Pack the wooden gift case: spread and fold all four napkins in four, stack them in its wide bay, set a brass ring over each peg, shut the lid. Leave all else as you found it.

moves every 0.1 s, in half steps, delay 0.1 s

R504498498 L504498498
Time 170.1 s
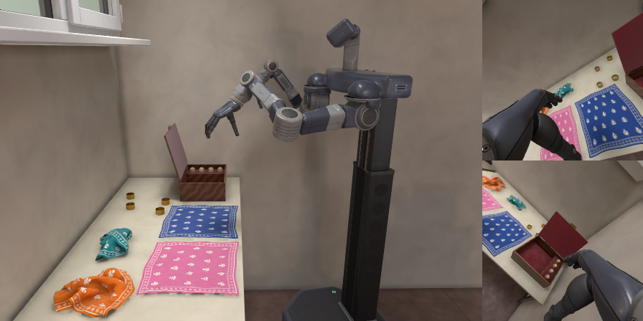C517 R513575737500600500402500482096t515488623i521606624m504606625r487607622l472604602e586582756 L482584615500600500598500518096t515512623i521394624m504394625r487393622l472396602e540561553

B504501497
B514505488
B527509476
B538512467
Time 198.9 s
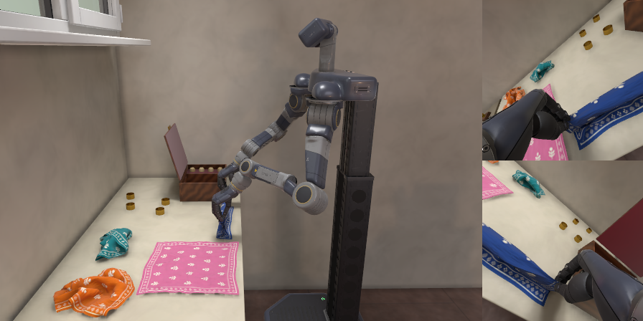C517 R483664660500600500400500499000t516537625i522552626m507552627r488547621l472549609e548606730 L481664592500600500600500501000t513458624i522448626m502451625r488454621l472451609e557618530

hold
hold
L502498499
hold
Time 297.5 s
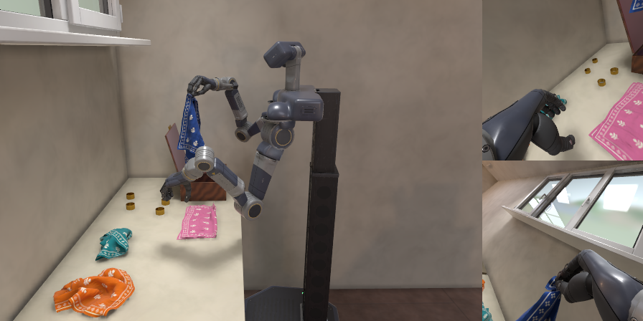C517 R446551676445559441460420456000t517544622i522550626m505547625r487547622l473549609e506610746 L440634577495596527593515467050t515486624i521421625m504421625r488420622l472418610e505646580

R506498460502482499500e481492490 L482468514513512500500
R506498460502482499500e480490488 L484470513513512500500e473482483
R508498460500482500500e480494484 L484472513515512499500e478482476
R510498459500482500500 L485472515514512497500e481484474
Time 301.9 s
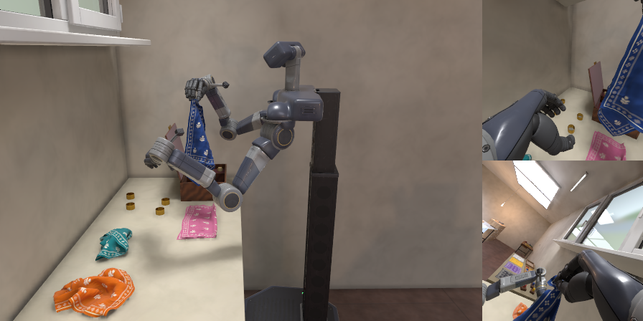C517 R455552638488564424490423436000t516544622i522550626m503547626r487547622l473549609e487603728 L426611599522574563577526442050t515486624i521421625m504421625r488420622l472418610e489632565

hold
hold
hold
hold
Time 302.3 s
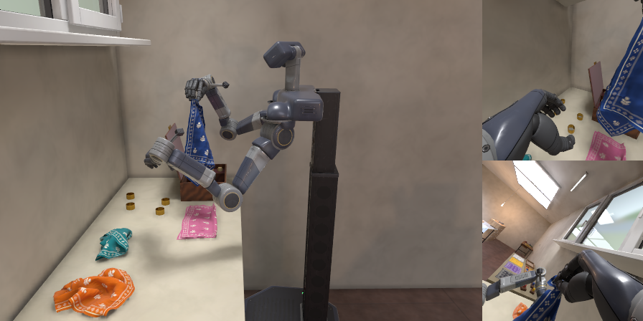C517 R455552638488564424490423436000t516544622i522550626m503547626r487547622l473549609e487603728 L426611599522574563577526442050t515486624i521421625m504421625r488420622l472418610e489632565

hold
hold
hold
hold
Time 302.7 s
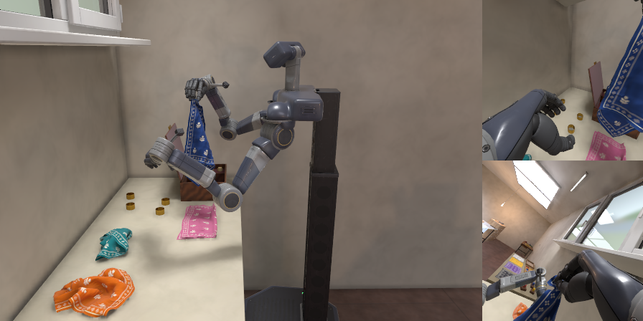C517 R455552638488564424490423436000t516544622i522550626m503547626r487547622l473549609e487603728 L426611599522574563577526442050t515486624i521421625m504421625r488420622l472418610e489632565

hold
hold
hold
hold
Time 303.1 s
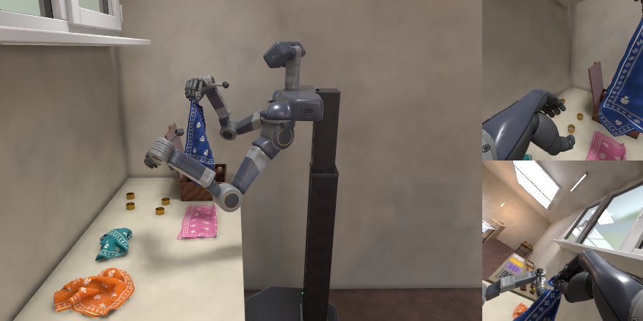C517 R455552638488564424490423436000t516544622i522550626m503547626r487547622l473549609e487603728 L426611599522574563577526442050t515486624i521421625m504421625r488420622l472418610e489632565

hold
hold
hold
hold
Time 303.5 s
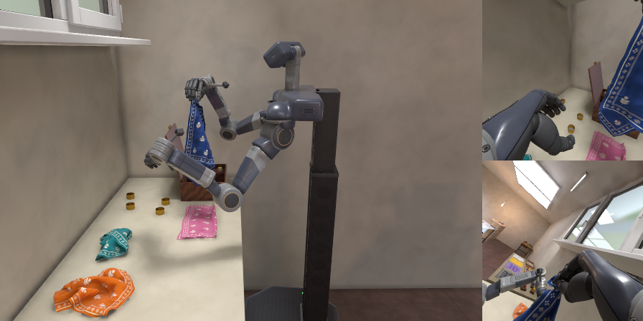C517 R455552638488564424490423436000t516544622i522550626m503547626r487547622l473549609e487603728 L426611599522574563577526442050t515486624i521421625m504421625r488420622l472418610e489632565

hold
hold
hold
hold
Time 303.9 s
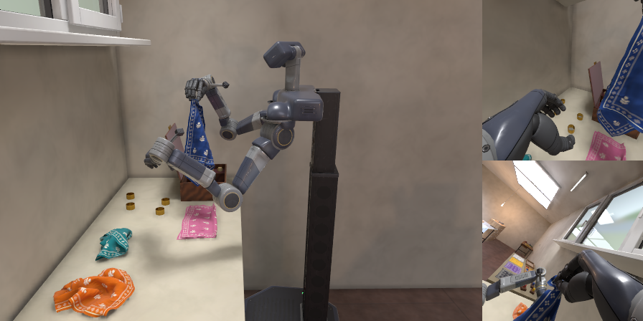C517 R455552638488564424490423436000t516544622i522550626m503547626r487547622l473549609e487603728 L426611599522574563577526442050t515486624i521421625m504421625r488420622l472418610e489632565

hold
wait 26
L504498507499502498500
L502496512499504498500
L502494521499506498500
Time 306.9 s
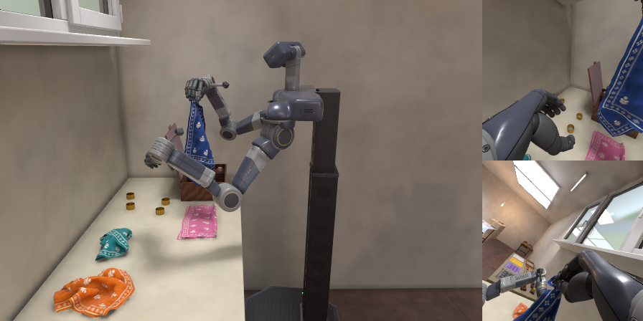C517 R455552638488564424490423436000t516544622i522550626m503547626r487547622l473549609e487603728 L426610600524574563576525441050t515486624i521421625m504421625r488420622l472418610e488631566

L501494527496508497500e490488494
L502494533495510496500e489484488
L503492535495512496500e486484496
L506494537498512496500
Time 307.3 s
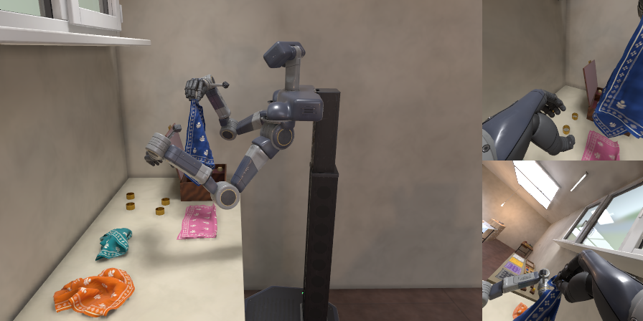C517 R455552638488564424490423436000t516544622i522550626m503547626r487547622l473549609e487603728 L427609606531575559573521435050t515486624i521421625m504421625r488420622l472418610e486628565

L506494537496512497500
L507496539496512497500
L509498538496510497500
L513498536499508498500
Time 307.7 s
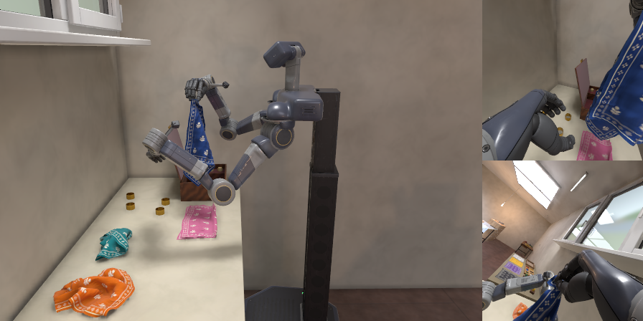C517 R455552638488564424490423436000t516544622i522550626m503547626r487547622l473549609e487603728 L428609615537576554567518428050t515486624i521421625m504421625r488420622l472418610e483626567

L514498535499508498500
L521502532500508500500
L528504526500506500500
L530506522500504500500e513512495
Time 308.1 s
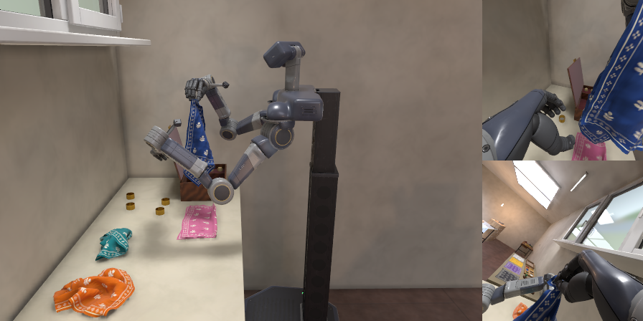C517 R455552638488564424490423436000t516544622i522550626m503547626r487547622l473549609e487603728 L432609621541576551563517424050t515486624i521421625m504421625r488420622l472418610e483628570

L533506519e518512486
L533506519e517514493
L533506519
L528506519
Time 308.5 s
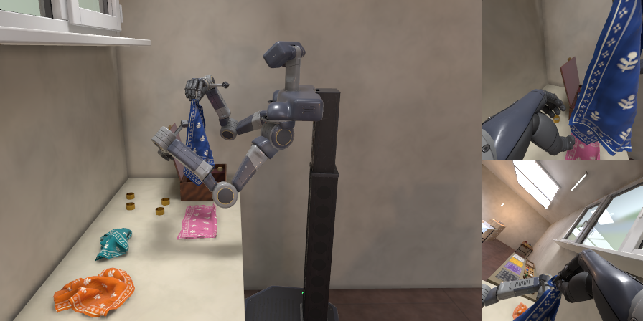C517 R455552638488564424490423436000t516544622i522550626m503547626r487547622l473549609e487603728 L439611626541576551563517424050t515486624i521421625m504421625r488420622l472418610e487631569

R503498501 L525506516
L521504514
L515502508
L509500504
